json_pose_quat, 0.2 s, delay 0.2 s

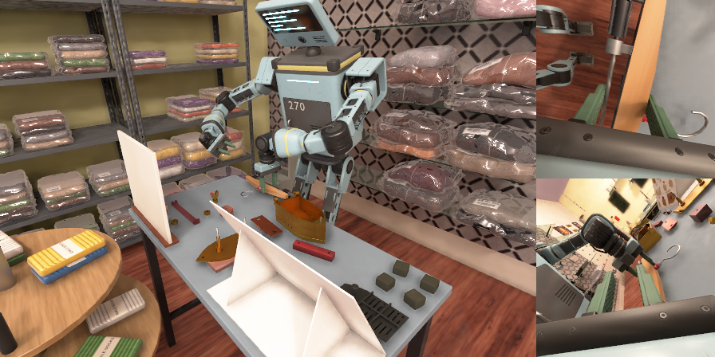R 375 -231 156, 13 99 1, 77 -10 -63, 32. L 369 4 27, -1 2 -100, 99 -13 -1, 56. Base. Camera 1264 832 609, -67 -62 -40, -67 74 -3
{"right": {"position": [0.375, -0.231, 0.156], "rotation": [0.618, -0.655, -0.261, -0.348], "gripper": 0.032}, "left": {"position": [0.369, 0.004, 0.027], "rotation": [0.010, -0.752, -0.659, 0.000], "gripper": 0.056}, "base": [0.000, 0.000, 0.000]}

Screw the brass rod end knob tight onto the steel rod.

{"left": {"position": [0.425, -0.004, 0.023], "rotation": [0.007, -0.752, -0.659, 0.000], "gripper": 0.016}}
